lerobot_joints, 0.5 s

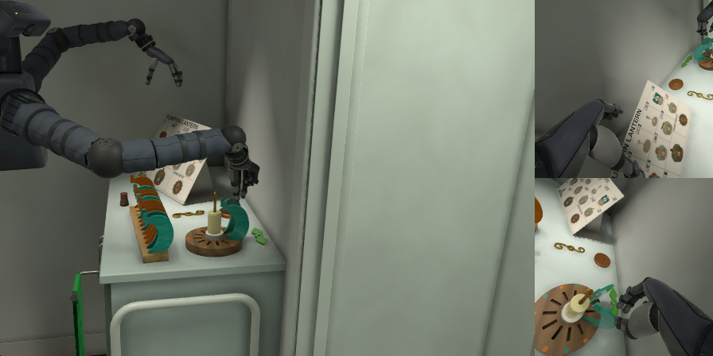R joints 66 63 -56 67 105 -70 -51, 602 -439 1117, 4 3 -100, 68 73 5, 11, tips 15 34 125, 24 60 125, 6 60 125, -10 40 63, -22 39 56. L joints 137 47 -118 89 116 -62 7, 579 220 1362, 1 0 -100, -87 50 -1, 96, tips 15 12 123, 21 -106 124, 4 -106 125, -13 -107 122, -28 -104 102. Torso joints 829. Base. Camera -3 -1717 1592, 46 84 -28, 88 -46 5
{"right_j1.pos": 66.5, "right_j2.pos": 62.9, "right_j3.pos": -56.4, "right_j4.pos": 66.9, "right_j5.pos": 104.9, "right_j6.pos": -70.0, "right_j7.pos": -50.9, "right_grip.pos": 12, "right_thumb_x.pos": 14.6, "right_thumb_y.pos": 33.7, "right_thumb_z.pos": 124.6, "right_index_x.pos": 23.8, "right_index_y.pos": 60.2, "right_index_z.pos": 125.5, "right_middle_x.pos": 6.0, "right_middle_y.pos": 60.0, "right_middle_z.pos": 125.3, "right_ring_x.pos": -10.1, "right_ring_y.pos": 40.0, "right_ring_z.pos": 62.7, "right_little_x.pos": -21.6, "right_little_y.pos": 39.5, "right_little_z.pos": 55.8, "left_j1.pos": 136.9, "left_j2.pos": 46.7, "left_j3.pos": -118.2, "left_j4.pos": 88.8, "left_j5.pos": 115.6, "left_j6.pos": -61.9, "left_j7.pos": 7.4, "left_grip.pos": 100, "left_thumb_x.pos": 15.1, "left_thumb_y.pos": 12.0, "left_thumb_z.pos": 123.1, "left_index_x.pos": 21.1, "left_index_y.pos": -105.7, "left_index_z.pos": 124.2, "left_middle_x.pos": 4.0, "left_middle_y.pos": -106.2, "left_middle_z.pos": 125.3, "left_ring_x.pos": -12.5, "left_ring_y.pos": -106.9, "left_ring_z.pos": 121.5, "left_little_x.pos": -28.1, "left_little_y.pos": -104.4, "left_little_z.pos": 102.2, "t1.pos": 829.1, "forward.pos": 0.0, "left.pos": 0.0, "turn_left.pos": 0.0}

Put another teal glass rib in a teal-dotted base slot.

{"right_j1.pos": 66.9, "right_j2.pos": 62.9, "right_j3.pos": -56.2, "right_j4.pos": 66.7, "right_j5.pos": 104.8, "right_j6.pos": -70.6, "right_j7.pos": -50.8, "right_grip.pos": 12, "right_thumb_x.pos": 14.6, "right_thumb_y.pos": 33.5, "right_thumb_z.pos": 124.7, "right_index_x.pos": 23.8, "right_index_y.pos": 60.4, "right_index_z.pos": 125.5, "right_middle_x.pos": 6.0, "right_middle_y.pos": 59.9, "right_middle_z.pos": 125.4, "right_ring_x.pos": -10.1, "right_ring_y.pos": 40.3, "right_ring_z.pos": 66.2, "right_little_x.pos": -20.7, "right_little_y.pos": 39.4, "right_little_z.pos": 58.9, "left_j1.pos": 136.9, "left_j2.pos": 46.6, "left_j3.pos": -118.2, "left_j4.pos": 88.8, "left_j5.pos": 115.6, "left_j6.pos": -61.9, "left_j7.pos": 7.5, "left_grip.pos": 100, "left_thumb_x.pos": 15.0, "left_thumb_y.pos": 12.0, "left_thumb_z.pos": 123.1, "left_index_x.pos": 21.1, "left_index_y.pos": -105.6, "left_index_z.pos": 124.2, "left_middle_x.pos": 4.0, "left_middle_y.pos": -106.2, "left_middle_z.pos": 125.3, "left_ring_x.pos": -12.6, "left_ring_y.pos": -106.9, "left_ring_z.pos": 121.5, "left_little_x.pos": -28.2, "left_little_y.pos": -104.4, "left_little_z.pos": 102.2, "t1.pos": 829.1, "forward.pos": 0.0, "left.pos": 0.0, "turn_left.pos": -0.4}
